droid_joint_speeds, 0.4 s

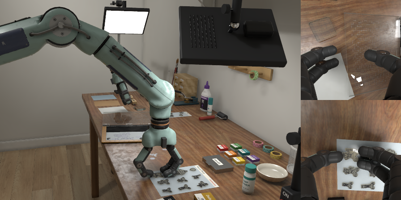R joints -14 68 -33 67 -2 58 -24, 731 -234 4, 0 0 -100, 100 1 0, 29, tips 0 -28 158, 15 24 160, -15 24 160. L joints 19 64 -17 44 7 69 25, 801 446 58, 29 -32 -90, -18 -94 27, 56, tips 0 40 165, 15 -38 166, -15 -38 166. Torso joints 498. Camera 404 -1085 529, 31 91 -28, 95 -32 3

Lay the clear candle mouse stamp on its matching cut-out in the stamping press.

[-0.02, -0.05, 0.00, 0.07, 0.02, -0.08, 0.02, 0.91, 0.000, 0.000, 0.000, 0.000, 0.000, 0.000, 0.000, 0.000, 0.000, 0.00, 0.00, 0.00, 0.00, 0.00, 0.00, 0.00, 0.63, 0.000, 0.000, 0.000, 0.000, 0.000, 0.000, 0.000, 0.000, 0.000, 0.000]
